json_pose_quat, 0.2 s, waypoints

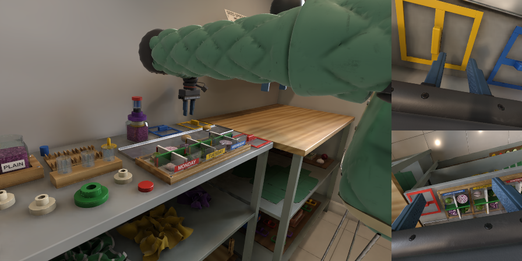R 411 -61 1109, 0 0 -100, 0 100 0, 110. L 908 -205 913, 0 0 -100, -1 100 0, 35. Base. Camera 112 603 1164, 65 -71 -29, -72 -69 6
{"right": {"position": [0.411, -0.061, 1.109], "rotation": [0.001, 0.000, -1.000, 0.000], "gripper": 0.110}, "left": {"position": [0.908, -0.205, 0.913], "rotation": [0.001, 0.005, -1.000, -0.002], "gripper": 0.035}, "base": [0.000, 0.000, 0.000]}

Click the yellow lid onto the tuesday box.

{"right": {"position": [0.410, -0.062, 1.109]}, "left": {"position": [0.903, -0.232, 0.916], "rotation": [0.001, 0.008, -1.000, -0.003], "gripper": 0.032}, "base": [0.000, 0.000, 0.001]}
